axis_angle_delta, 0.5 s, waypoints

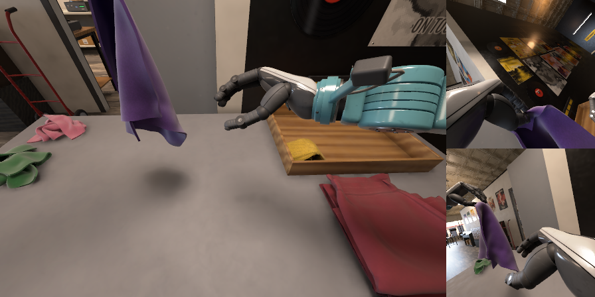R 453 -7 1124, -11 88 -46, 94 24 24, 47, tips 15 16 125, 21 78 125, 4 78 125. L 501 161 1302, 51 -57 -65, -43 48 -76, 2, tips 15 -37 124, 21 -54 127, 4 -54 126. Base. Head 0 43. Camera 188 0 1279, 73 0 -68, 0 -100 0

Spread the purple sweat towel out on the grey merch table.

right position: -0.4 5.2 1.7; rotation: 0.69 0.71 -0.14 18.7; gripper: 4.8; thumb: 0.0 0.0 0.0; index: 0.0 0.0 0.0; middle: 0.0 -0.1 0.0
left position: 0.0 0.0 0.0; rotation: -0.87 -0.45 -0.19 0.1; gripper: 0.0; thumb: 0.4 -3.3 -1.6; index: -0.2 2.5 -1.3; middle: 0.1 1.1 -0.6
